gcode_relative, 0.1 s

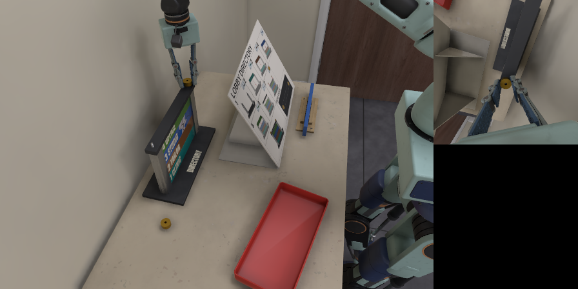R 672 -116 228, 0 0 -100, 84 55 0, 27. Base. Camera 309 646 812, 24 -65 -72, -96 -29 -7

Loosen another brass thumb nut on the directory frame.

G91 G1 X0.0 Y0.0 Z0.0 A0.0 B-0.2 C-0.1 S41.9
